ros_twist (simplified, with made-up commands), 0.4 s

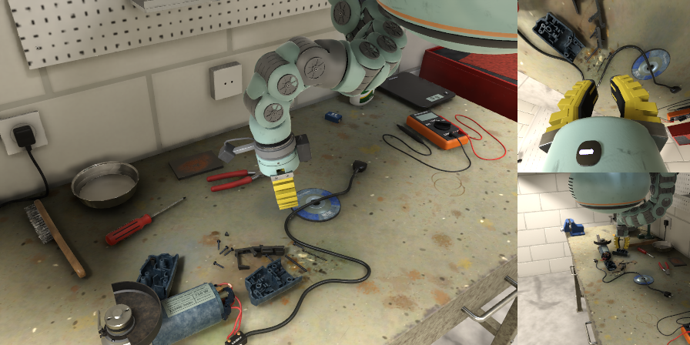R 122 241 156, -10 -19 -98, 88 -48 0, 21. Camera -383 631 667, 67 -44 -59, -55 -84 0

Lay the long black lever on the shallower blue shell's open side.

twist: {linear: {x: 0.000, y: 0.000, z: -0.090}, angular: {x: 0.00, y: 0.00, z: 0.00}}
gripper: {position: 0.019}
